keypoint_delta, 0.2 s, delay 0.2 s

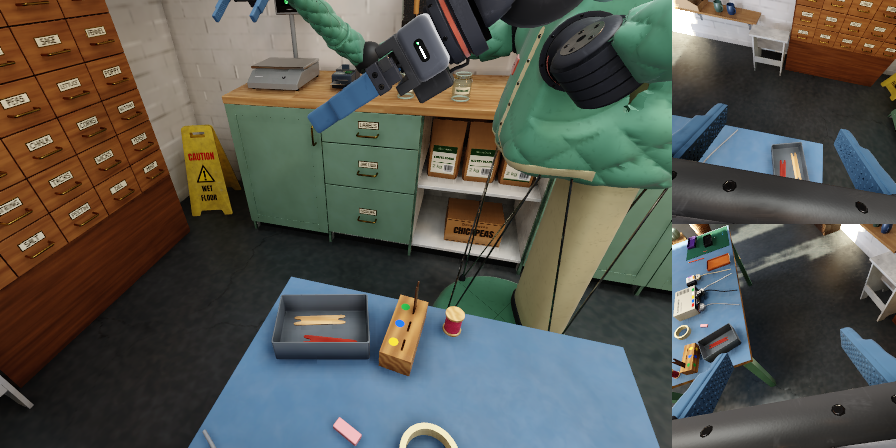R -260 83 1023, -36 58 -73, -90 0 44, 110. L -1 121 393, -81 55 20, 29 7 95, 110. Camera 662, -3 59 81, 100 5 0

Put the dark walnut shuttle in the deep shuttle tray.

R500469500500501501500501501 L500469500500500501500500501
